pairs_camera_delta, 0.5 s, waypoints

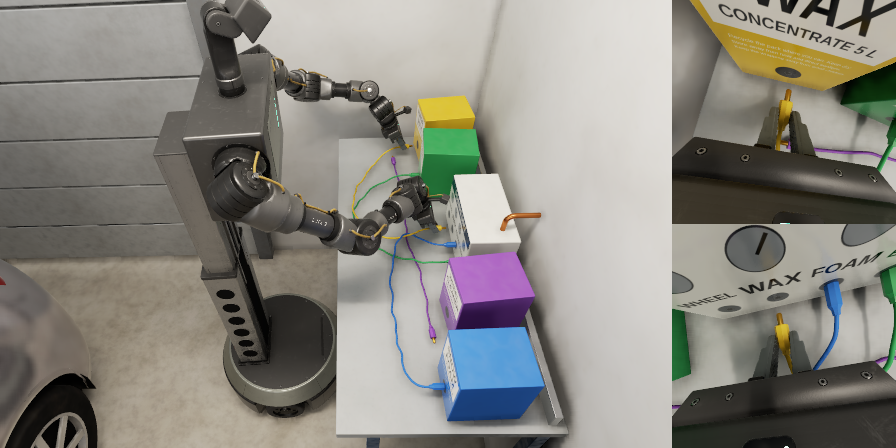R 340 10 1542, 49 58 65, -1 75 -66, 17. L 276 -326 1841, 50 55 67, 8 74 -67, 17. Base. Camera 1234, -4 -66 -75

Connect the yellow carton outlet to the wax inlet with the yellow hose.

R: position x=+7 y=+3 z=-1 rotation rx=+0.0 ry=+0.1 rz=+0.1 grip=-17 | L: position x=+6 y=-4 z=+5 rotation rx=+0.0 ry=+0.0 rz=+0.0 grip=-17
